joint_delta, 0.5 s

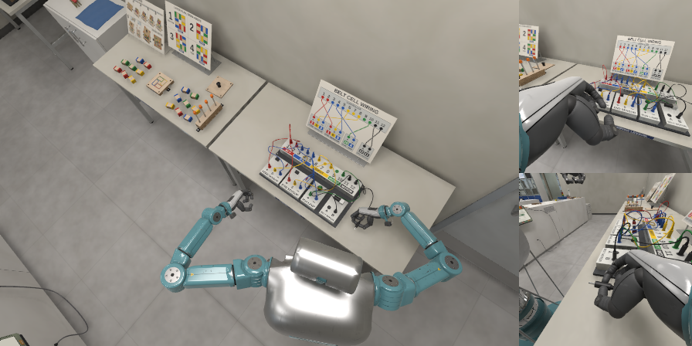R joints 51 58 -60 100 115 -63 -18, 374 -172 887, -57 35 -74, 57 82 -5, 2, tips 18 34 106, 20 56 109, 6 46 65. L joints 69 112 -71 131 126 -27 19, 376 323 1061, 7 -70 -71, -100 -9 0, 9, tips 18 -30 106, 18 -64 108, 6 -43 74. Torso joints 298. Base. Camera -11 54 2387, 37 18 -91, 16 -98 -13

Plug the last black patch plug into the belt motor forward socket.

R754373447622260368910498t501507496i500489493m501499498 L500500500499500500500499t500500500m500500500 B500500500
